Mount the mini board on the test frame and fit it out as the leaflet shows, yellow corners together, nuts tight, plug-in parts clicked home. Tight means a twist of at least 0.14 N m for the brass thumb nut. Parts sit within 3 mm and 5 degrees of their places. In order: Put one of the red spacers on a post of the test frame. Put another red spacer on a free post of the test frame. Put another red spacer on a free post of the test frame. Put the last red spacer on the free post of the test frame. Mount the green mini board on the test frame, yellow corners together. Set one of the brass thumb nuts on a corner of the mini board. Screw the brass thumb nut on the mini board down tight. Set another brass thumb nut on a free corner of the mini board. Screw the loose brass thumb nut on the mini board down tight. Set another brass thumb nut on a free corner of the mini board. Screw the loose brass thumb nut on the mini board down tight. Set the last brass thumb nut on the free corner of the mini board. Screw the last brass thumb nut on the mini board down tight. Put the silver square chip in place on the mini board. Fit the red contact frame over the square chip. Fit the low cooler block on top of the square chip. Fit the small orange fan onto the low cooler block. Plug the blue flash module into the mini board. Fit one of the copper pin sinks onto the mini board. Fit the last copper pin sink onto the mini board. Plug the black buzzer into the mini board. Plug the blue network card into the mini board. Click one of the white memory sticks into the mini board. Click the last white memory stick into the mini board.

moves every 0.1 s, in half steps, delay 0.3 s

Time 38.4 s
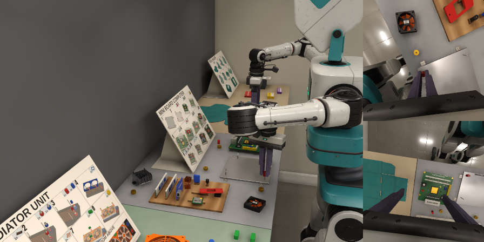C521 R586643644500600500469500405128e652573679 L577675545500600500416500555011e542591480

L500510500
L500510500
L500510500
L500510500
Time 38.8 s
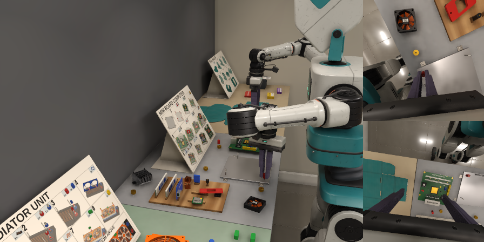C521 R586643644500600500469500405128e652573679 L577677545500600500416500555011e542593480

L500506500
hold
L500500500
hold
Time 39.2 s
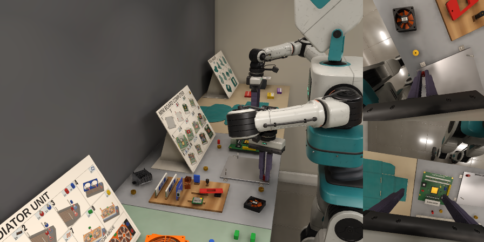C521 R586643644500600500469500405128e652573679 L577679545500600500416500555011e542594480

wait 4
L500500500500500500510
L500500500500500500509
hold
hold
hold
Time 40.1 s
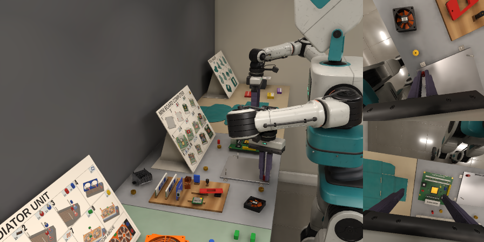C521 R586643644500600500469500405128e652573679 L577679545500600500416500555013e542594480

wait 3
R497478500 L500478500
R489462499500500500460 L499454498
R458486494500500500460 L488436486
R427522489500500500460 L474430470
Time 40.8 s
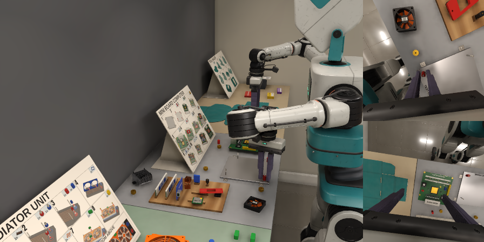C521 R586642644500600500469500405128e652573679 L577678545500600500416500555020e542593480

R412542487 L456442449
R409550486e414492477 L444458432499498498500
R409552486500500503460 L440464425
R410552488500500503460 L439464426498498501500
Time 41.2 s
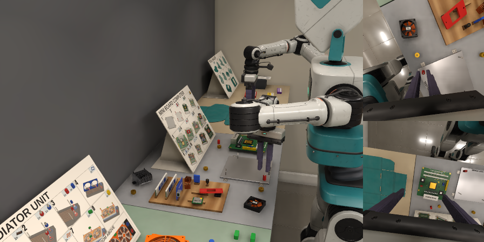C521 R575642643501600500469500405120e638570676 L573664540499600501416499555020e544584469

R411550489501500502460 L439464426
R416550488501500502460 L439464426
R433550489500500503476 L439466426500498500500e553490430
R455548494 L439466426
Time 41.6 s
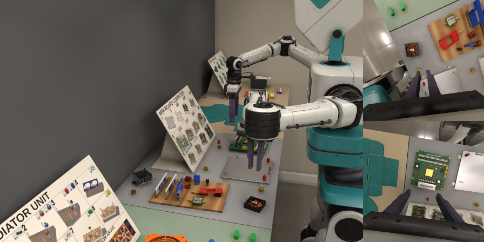C521 R555653640501600500469500405067e619572669 L560656524500600500416500554020e554582446

R476542500 L444466432497498500500
R490532501 L448470439
R497516500 L457476450
L469482461
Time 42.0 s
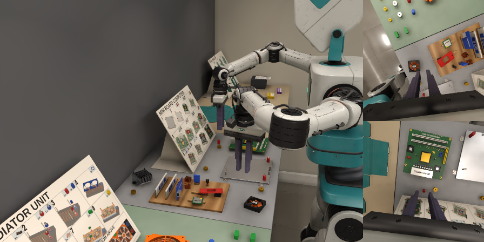C521 R542664638501600500469500405032e609577664 L546648507500600501415500553020e565581433

R500500500 L483490478
hold
L498500501
hold
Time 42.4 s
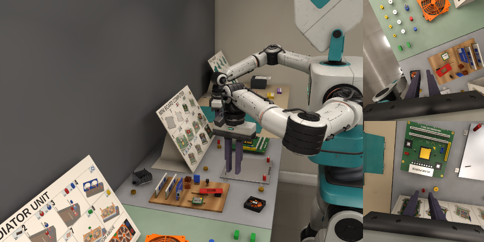C521 R542667638500600500469500405032e609578663 L538643497500600500415500552020e569581429

hold
hold
hold
hold
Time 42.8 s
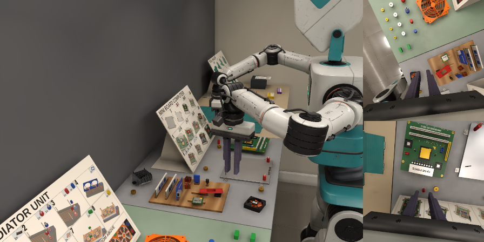C521 R541667638500600500469500405032e609578663 L538643497500600500415500552020e569581429

R500514500
R500526500
R500534500e493506495
R498534501e493508495
R498534501
R500534500
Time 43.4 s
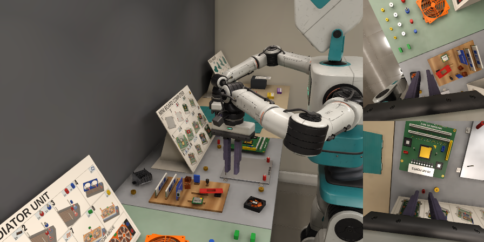C521 R542672638500600500469500405032e608580663 L538643497500600500415500552020e569581429

R500530500
R501524502
R500512500
R500504500
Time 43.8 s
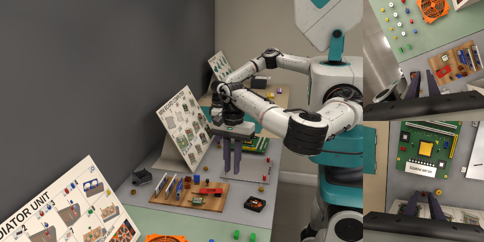C521 R541679638500600500469500405032e607583662 L538643497500600500415500552020e569581429

hold
hold
R500500500500500500468
hold
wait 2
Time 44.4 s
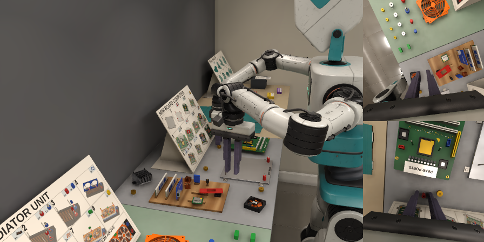C521 R541681638500600500469500405032e606584662 L538643497500600500415500552020e569581429

hold
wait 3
R499478498
R499454496500502500500
R499440474500508500500
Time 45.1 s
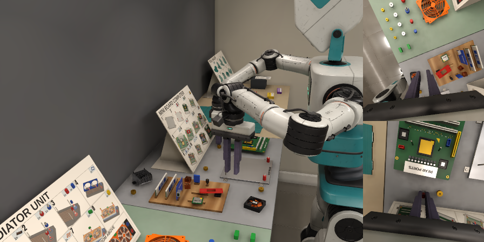C521 R541681638500600500469500405012e606584662 L538643497500600500415500552020e569581429

R500442448502516499500
R499460422502534499500
R498482403500554500500e466478463
R498492396500562500500e461478455
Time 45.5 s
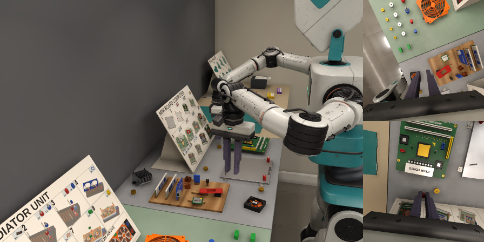C521 R541671634500600500464500407012e606578661 L538643497500600500415500552020e569581429

R498494396500564500500
R498494396498564501500
R498494396498564501500
R496492398498564501500
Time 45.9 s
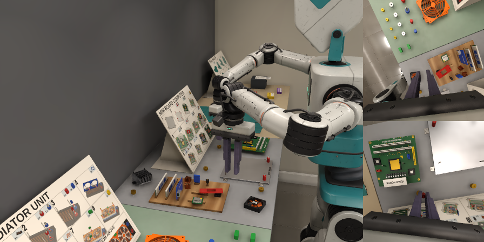C521 R541666613500600501431501428012e598574651 L538643497500600500415500552020e569581429

R496492398498564501500
R496494398498564501500
R497494399500564500500e470490426
R499492401498562501500e473486420
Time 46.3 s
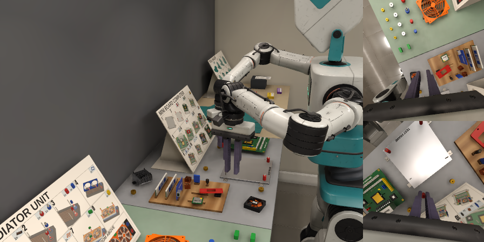C521 R540665590500600501405500469012e589572638 L538643497500600500415500552020e569581429

R498494406498558501500
R497506423498542501500
R497520442498524501500
R498528467
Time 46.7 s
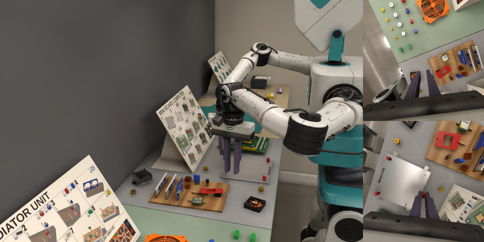C521 R540663567500600501401500516012e583570620 L538643497500600500415500552020e569581429

R499526490500502500500
R500516500
hold
hold
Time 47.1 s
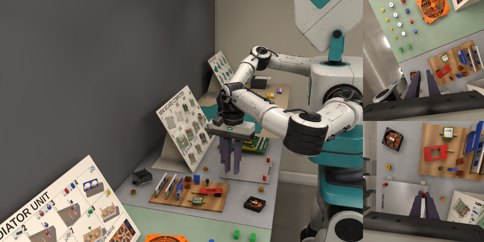C521 R540668557500600501405500532012e581574613 L538643497500600500415500552020e569581429

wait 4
R500502500
R503504500498498501500
R503508500
R501510502
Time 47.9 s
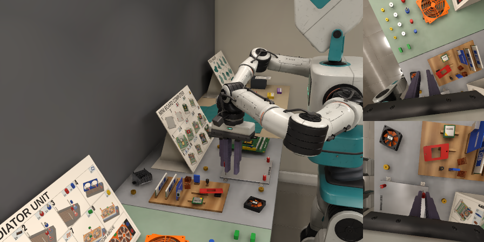C521 R540669557500600501405500532012e581574613 L538643497500600500415500552020e569581429

R500512500
R500510500
R500510500
R500510500
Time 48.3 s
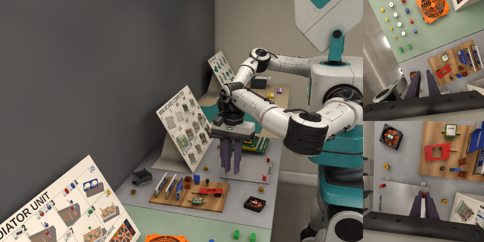C521 R540671557500600500405500531012e581575613 L538643497500600500415500552020e569581429

R500512500
R500512500
R500510500
R500510500
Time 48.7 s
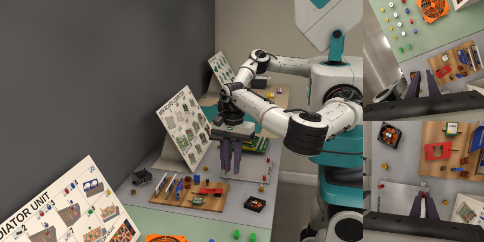C521 R540673557500600500405500531012e580577613 L538643497500600500415500552020e569581429

R500510500
R500512500
R500512500
R500510500
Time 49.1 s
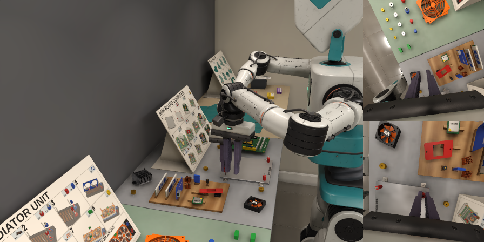C521 R540676557500600500405500531012e580578613 L538643497500600500415500552020e569581429

R500510500
R500510500
R500508500
hold
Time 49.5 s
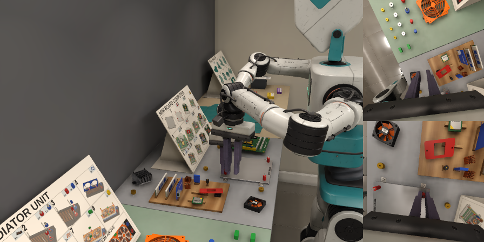C521 R540678557500600500405500531012e580580613 L538643497500600500415500552020e569581429

R500500500
hold
hold
hold
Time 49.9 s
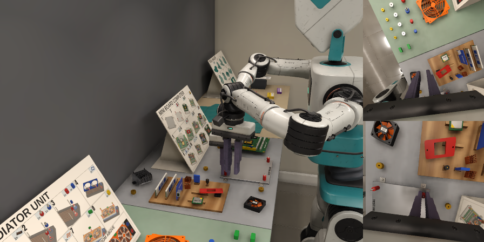C521 R540679557500600500405500531012e580580612 L538643497500600500415500552020e569581429

hold
hold
R500500500500500500510
R500500500500500500508
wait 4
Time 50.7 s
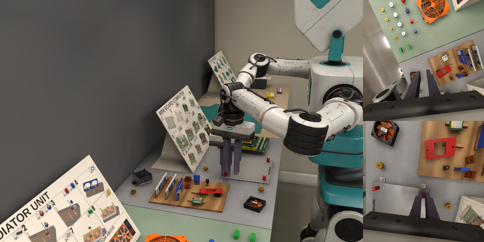C521 R540679557500600500405500531022e580580613 L538643497500600500415500552020e569581429

hold
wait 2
R500478500 L503476503
R500454503 L504458507500496500530
R509438519500496500500 L509466519503470497500
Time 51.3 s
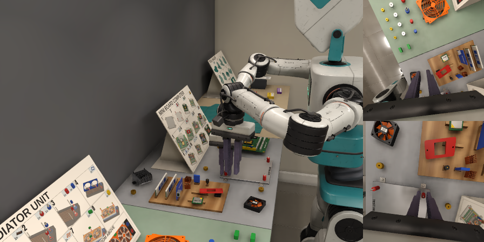C521 R540679557500600500405500531020e580580613 L538643497500600500415500552020e569581429

R523436539500488500500 L513486531505442493500
R534450563500472500500 L513500534505426490500
R544468581502458499500 L515504532504420489500
R546476587500452497500 L513504531504416489500e492492509
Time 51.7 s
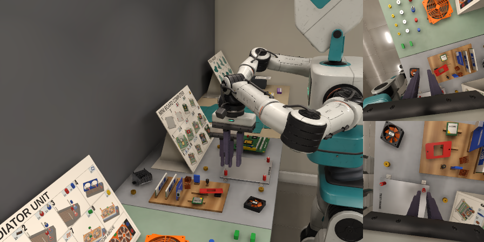C521 R542666561499600500404499527020e582571619 L539636501502600502405501531048e567579431

R547478589500452497500 L513506531502414487500e494490508
R549478590502452499500 L512506529501416486500
R549478590502452499500e559486581 L514506528500416484500
R547476589502452499500e565486576 L514506528498416483500
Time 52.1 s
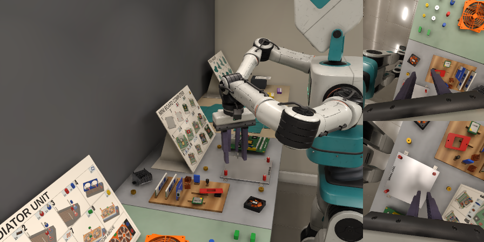C521 R552660580499600500400499493020e591566639 L542637508508599508405510469050e565578433

R547476589502452499500e571492573 L515506529497416481500
R546478590502452499500e577500571 L513504531496416480500
R547478591500452497500e582504564 L513504531496418480500
R547478589500452497500e587506557 L512506529493418480500
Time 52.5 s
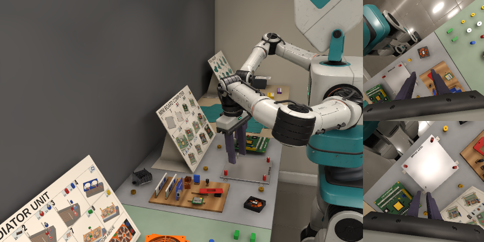C521 R563655600499600500410499457020e606563657 L545639514514598513445519419050e563578436

R547476589502452499500 L512504529492418478500
R547476589502452499500 L512504529490418477500
R547478589502452499500 L515506529491418474500
R544480584502454499500 L515506529491420474500e495494507
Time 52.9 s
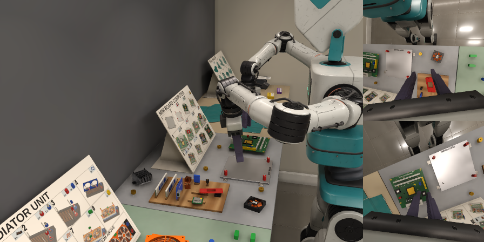C521 R573649620499600499431499427020e627565671 L548640521519596519506518402050e561577438

R539480575503460497500 L514504528488420474500e494490511
R532484562503470497500 L512504529486420472500e492494512
R524488546502480499500 L512504529485422471500e492498509
R512492526 L511504528486428472500e494494511
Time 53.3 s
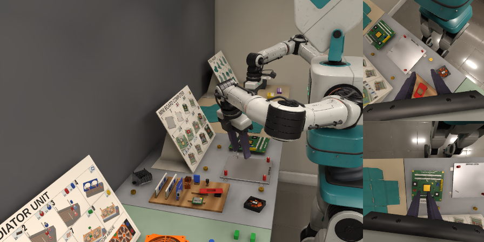C521 R583645638500600499460499408020e647571678 L551641528525594524565503424050e559576440

R502498509503498500500 L511504525488436474500
L510504523490450479500
L510504521493466485500
L506504513496484493500
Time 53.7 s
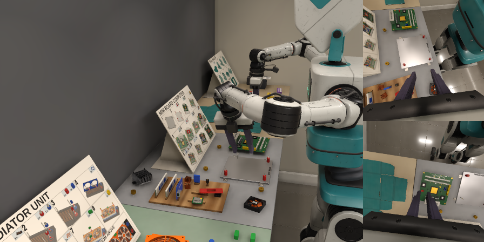C521 R586643644500600500469500405020e653574679 L554642534530591530593479470050e558575443

L502502506499496498500
hold
hold
B501500500
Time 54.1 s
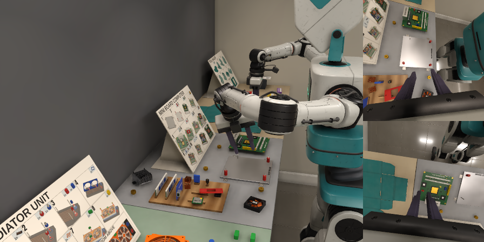C521 R586643644500600500469500405020e653573679 L555642537531590531595472486050e556575445

B509500500
R500500500 B524500500
B539500500
R494502502499500498500 B549500500
B551500500
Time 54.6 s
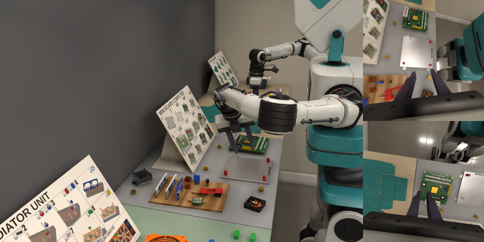C521 R584643645499600500469500405020e648573681 L553642538531590531595473486050e552575446

R500500500 B545500500
B532500500
B515500500
hold
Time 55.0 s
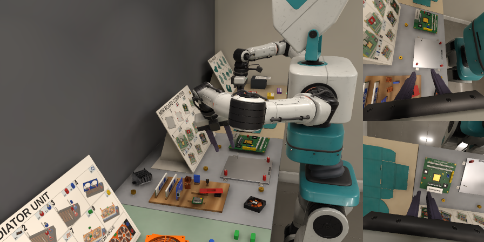C521 R563643651500600500469500405020e628573687 L532643544531590531595472486050e532575453

L506496498
hold
hold
hold
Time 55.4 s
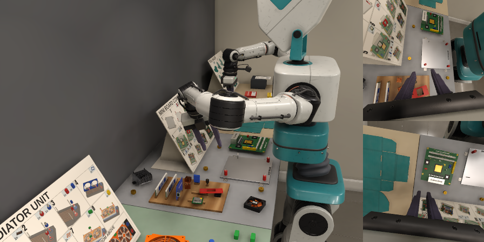C521 R558643653500600500469500405020e624573688 L527642546531590531595472485050e528575454

hold
L482510507505500496500
L459522517509500492500
L437530525515500484500
